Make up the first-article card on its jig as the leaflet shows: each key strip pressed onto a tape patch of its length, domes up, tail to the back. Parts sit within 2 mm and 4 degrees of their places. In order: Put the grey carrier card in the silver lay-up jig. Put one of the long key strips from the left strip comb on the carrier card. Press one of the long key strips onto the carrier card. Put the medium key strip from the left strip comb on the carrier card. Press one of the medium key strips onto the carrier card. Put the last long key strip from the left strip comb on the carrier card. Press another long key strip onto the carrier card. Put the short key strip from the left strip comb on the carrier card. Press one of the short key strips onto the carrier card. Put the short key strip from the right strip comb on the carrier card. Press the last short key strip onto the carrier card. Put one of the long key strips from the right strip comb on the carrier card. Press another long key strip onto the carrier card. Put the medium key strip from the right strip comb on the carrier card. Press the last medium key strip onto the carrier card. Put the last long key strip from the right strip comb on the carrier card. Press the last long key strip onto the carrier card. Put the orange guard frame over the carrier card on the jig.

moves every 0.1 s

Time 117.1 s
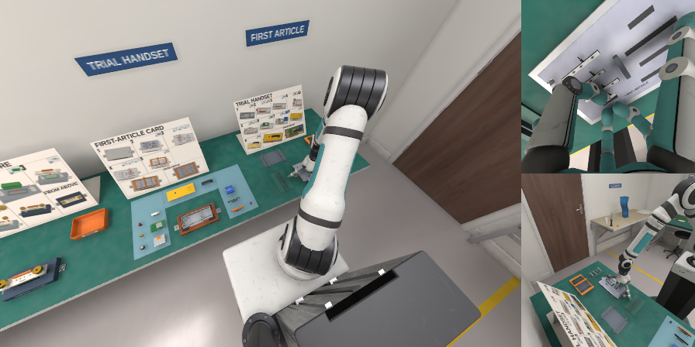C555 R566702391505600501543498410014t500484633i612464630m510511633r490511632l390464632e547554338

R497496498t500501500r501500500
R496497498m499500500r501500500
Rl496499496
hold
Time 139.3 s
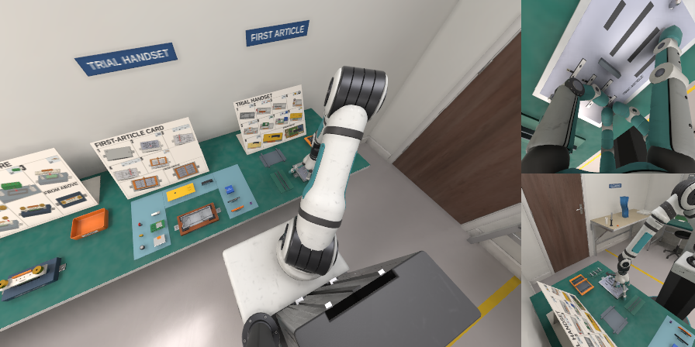C555 R566702392504600500519499402011t500487633i601466639m509511633r491510632l399467639e548555339

R499497498499497501500i502499497
R498497498500492501500i502499497
R497497498500489500500i502499496
R497498498500489500500i504499495
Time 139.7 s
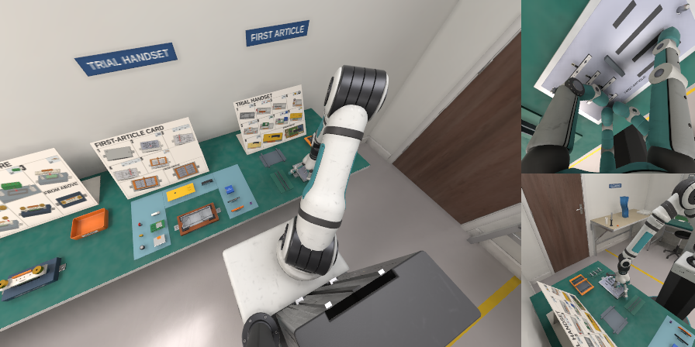C555 R566701392504600499529498404011t500487633i601467639m509512633r491510632l399467639e547554338

R497499498500491500500t500499500i504499496l497499498
R499499499500495500500i508498494m499500499r500501500l493498495
Rt500499500i505499497l491497493
Ri505499497r501501500l493498494
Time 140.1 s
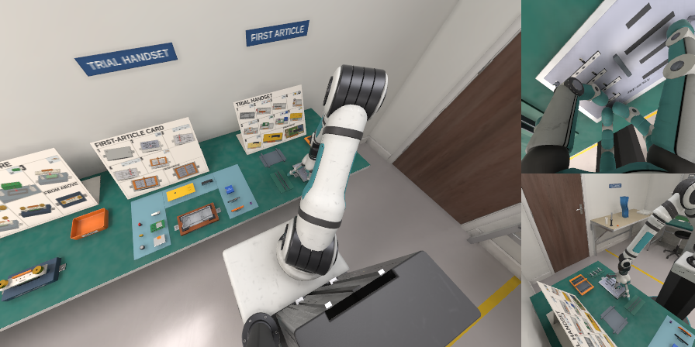C555 R565701392504600500537498407012t500487633i607465634m509511633r491511632l393465634e547554338

R500499499i504499497l495499495
R500499498i504499496l497499497
R503499495499498500500i503499497l496499496
R507499493497495499500l496499496
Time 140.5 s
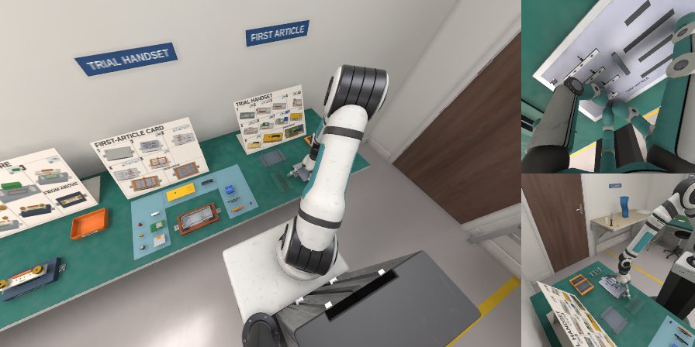C555 R566701390504600498539497408012t500486633i612464630m508511633r492511632l390464632e547554338

R508501492497495498500
R506503493497496499500
R503505496
R502507498
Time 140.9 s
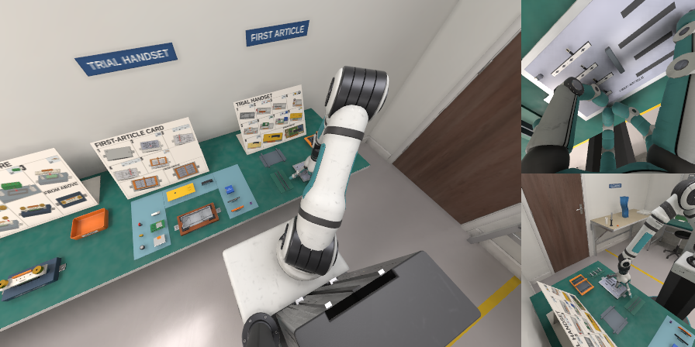C555 R568703389505600495543493410011t500488631i613463629m508511633r492511632l391465632e548555338

R501507498
R500507498t500497503
hold
R500506498t500495505
Rt500494506
Rt500494507m500500501r499500502
R500505498t500493508
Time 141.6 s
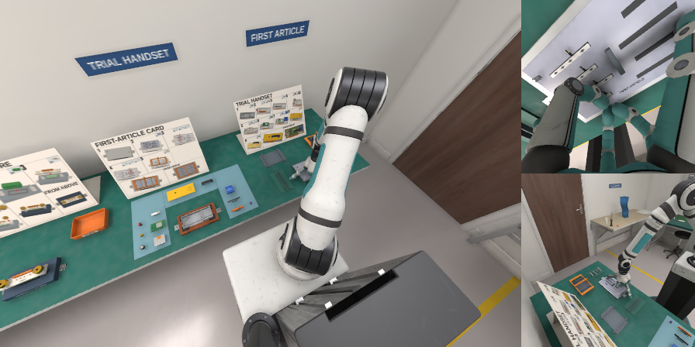C555 R568703389505600496543494410009t500489629i613463629m508511632r492511632l391465632e548555339

R500500498t500494506r499501501
R501493499t500497503i497501503m499499499r500499500l498499498
R505486502t500497503i500500501m500501500r500501500
R511481506m500501500
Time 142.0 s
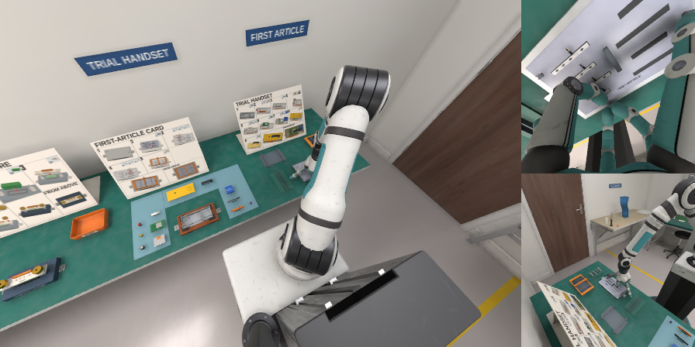C555 R569700389505600495543493410012t500486633i612464630m508511632r492511632l391465633e548554337

R524486514500500501500m500501500l496499496
R536494522501500502500t500501499
R543499526501500503500t500501499i502499498
R545499528501500503500i502499498l498499498
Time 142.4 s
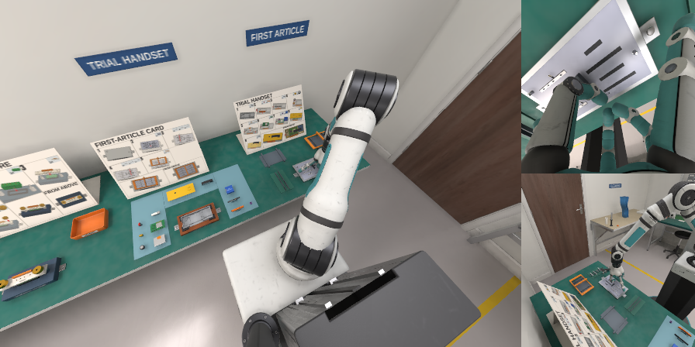C555 R583697398502600496543495410012t500486633i611464631m508512632r492512633l390465632e555557339

R545499528501500503500
R544499527501500503500
R544499527501500502500l496499496
R544500527501500502500
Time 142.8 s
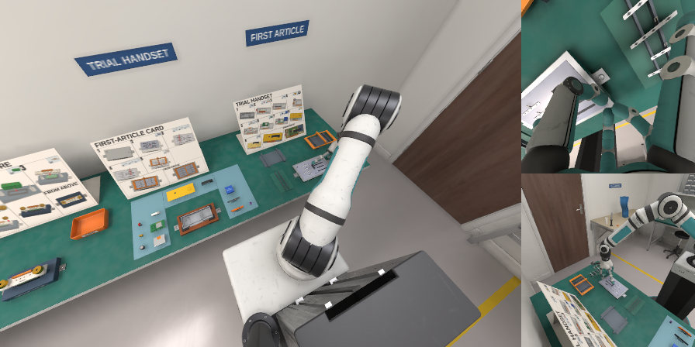C555 R602697410498600497544498410012t500486632i613463629m508512632r492512633l391465633e565569344

R541500525501500502500
R536499522501500502500
R526498516
R516499509
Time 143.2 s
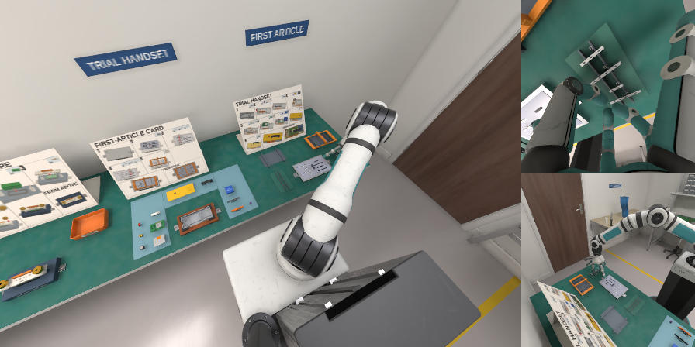C555 R617697420494600497544500410012t500486632i613463629m508512632r492512633l390465632e573582348

R507499504501500500500
hold
hold
hold
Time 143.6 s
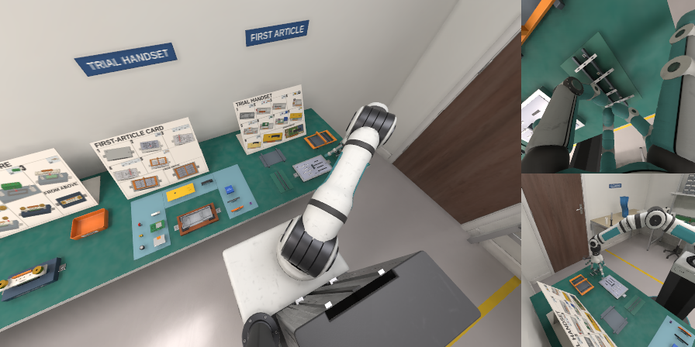C555 R619697421494600497544500410012t500486632i613463629m508512632r492512633l390465632e574584348

R499502499501502499500
R499506498501503499500
R498510498501503499500
R499511498501502499500
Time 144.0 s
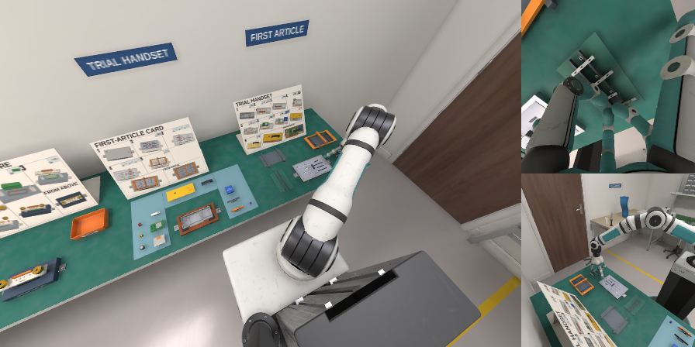C555 R618701421495600499540501408012t500486632i613463629m508512632r492512633l390465632e574585349

R499508499501501500500
R500504499501501500500
R500502499
hold
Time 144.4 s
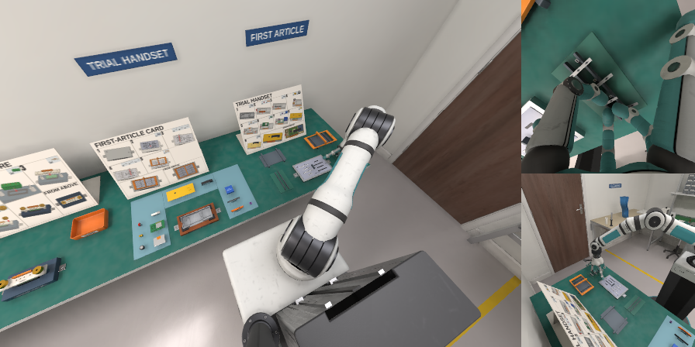C555 R618703421495600500539502408012t500486632i613463629m508512632r492512633l390465632e574586349

R499500499
Rt500502500m500499500r501498500
Rt500505500m498496500r503496500
Rm498496501
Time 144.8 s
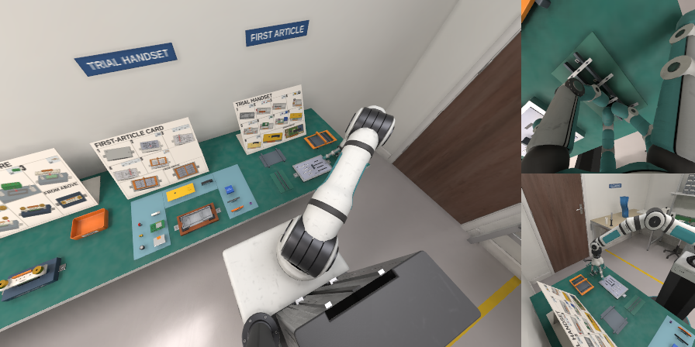C555 R618703421495600500539502408007t500489633i613463629m507510632r493510633l390465632e574586349

Rt500505500r503496500
Rt500505500m497496500r503496500
Rt500505500m496495500r504496501
Rt500500499m495495501r501500499
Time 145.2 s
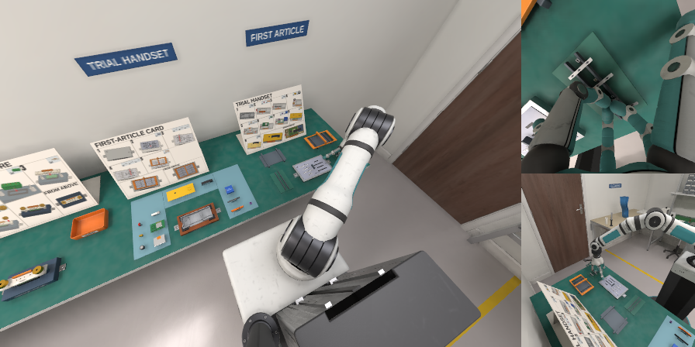C555 R618703422495600500539502408002t500492634i613463629m507507635r494507635l390465632e574586349

Rt500502497i499501501m498498497r502498497l498499498
Ri498501502r502499497l499499499
Rt500503498i497501503m499501497
Ri497501503l500500499
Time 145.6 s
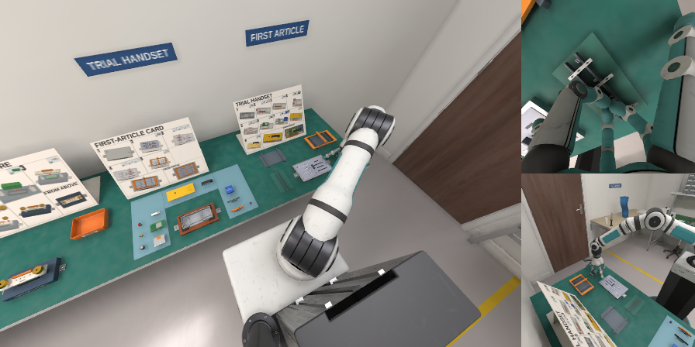C555 R618703421495600500539502408002t500492633i611464631m506506633r493508633l390464632e574586349

Rl501500500
hold
R500499498t500502499
R500497498
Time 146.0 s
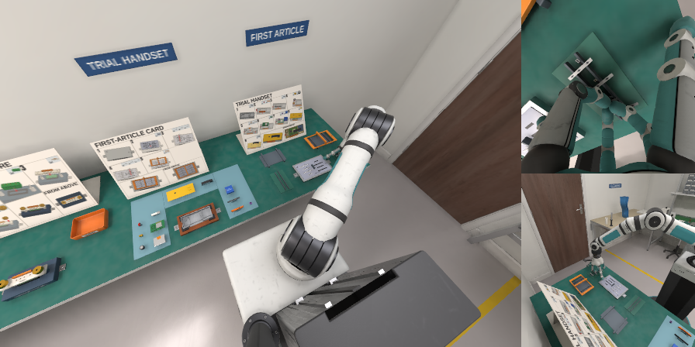C555 R618703421495600500539502408002t500492633i609465633m506507633r493508633l395466636e574586349

R500494499l496499497
R499489499
R499487499
R500491499
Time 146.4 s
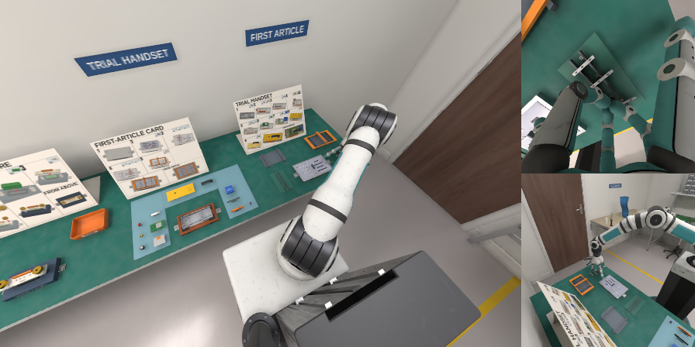C555 R618699421496600500539502408002t500492633i609465633m506507633r493508633l392465633e574584348

hold
hold
R499499499
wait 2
R496495498
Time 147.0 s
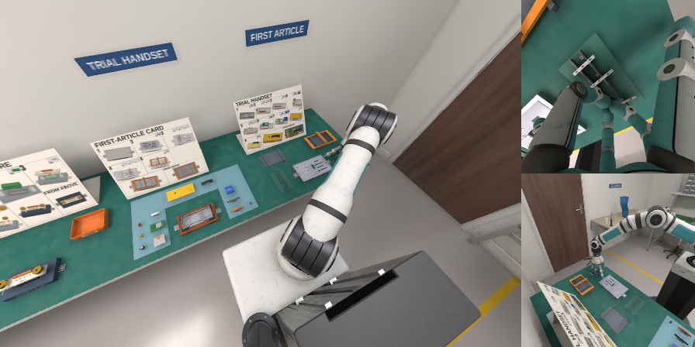C555 R618699421495600500539502408002t500492633i609465633m506507633r493508633l391465633e574583348

R491491497500499500500
R477492496500497499500
R464496494500496499500
R454499492499495499500
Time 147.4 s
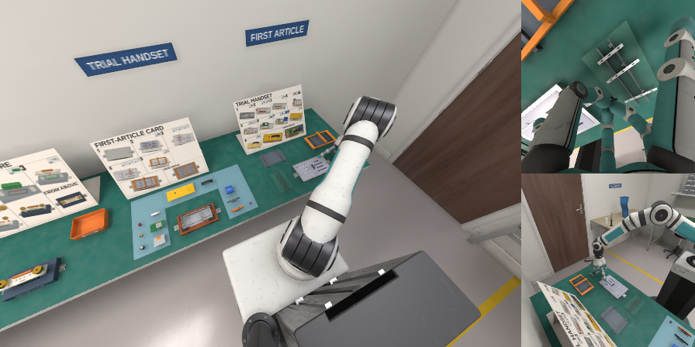C555 R607697419497600499543501410002t500492633i609465633m506507633r493508633l391465633e569577347

R450499491499495499500
R449499491499495499500
R450499491499495499500
R456502492499496500500
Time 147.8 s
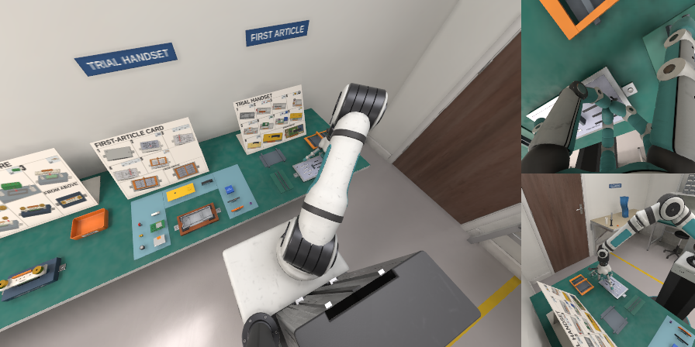C555 R585697416499600498550499413002t500492633i609465633m506507633r493508633l391465633e558568347

R464506493499496500500
R479510495
R492511498
R499507499
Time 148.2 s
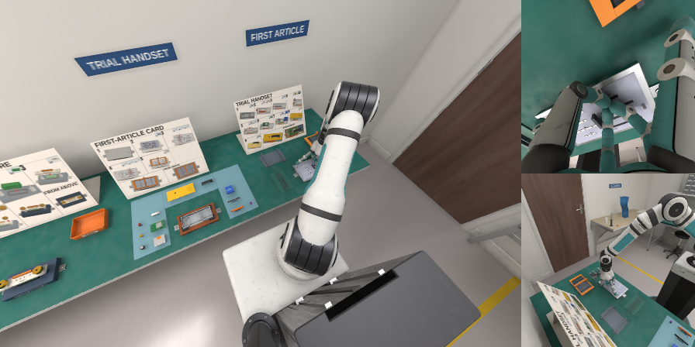C555 R578702414499600497552498415002t500492633i609465633m506507633r493508633l391465633e554567348

hold
hold
hold
R500499499500500501500
R500500500
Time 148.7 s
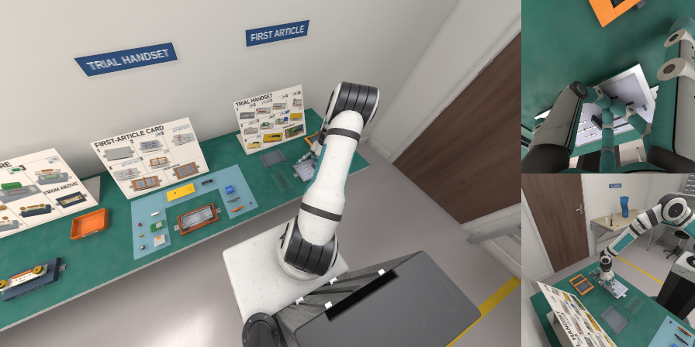C555 R578702415498600497552498415002t500492633i609465633m506507633r493508633l391465633e554568348

R501501500500500501500
R500501499
hold
hold
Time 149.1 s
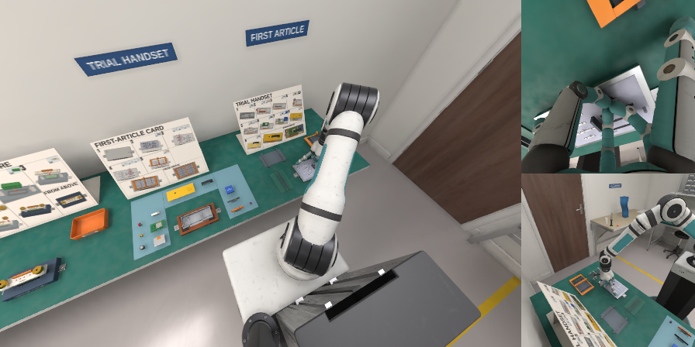C555 R578702415497600497552499415002t500492633i609465633m506507633r493508633l391465633e555568348

hold
R500499499500501500500
R500498499500502500500
R500499499500503500500
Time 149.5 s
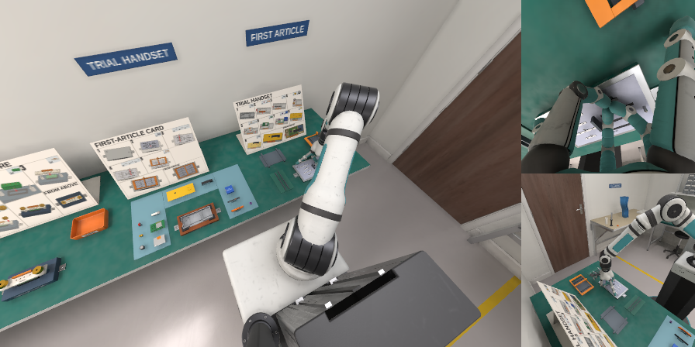C555 R578702415497600497551498414002t500492633i609465633m506507633r493508633l391465633e555568348

hold
R500500499500501500500
Rt500501499r502498499
Rm499500500r501499500
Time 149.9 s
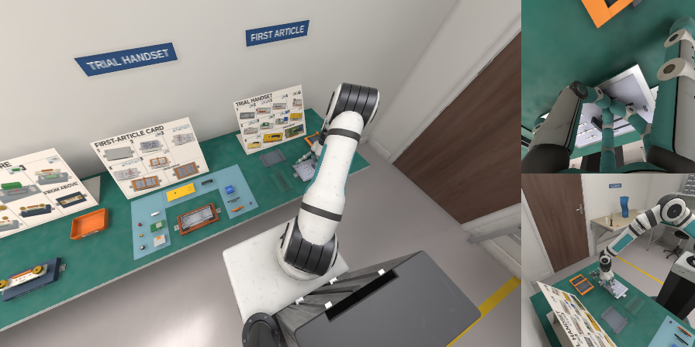C555 R578702415497600497549498413002t500492633i609465633m506507633r493508634l391465633e555568348

Rt500499500m500501500r500501500
Rm501501500r499501500
Rt500498500
Rm501502500r499502500
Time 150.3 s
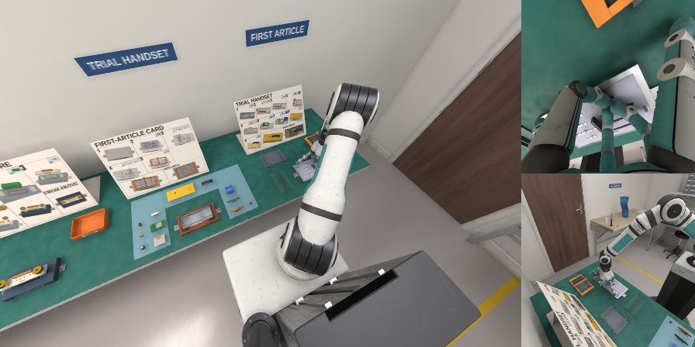C555 R578702415497600496549498413004t500491633i609465633m507507633r493509633l391465633e555568348

Rt500496500m502503500r498503500
Rt500494500m503505500r498503500
hold
Rt500496500m501502500
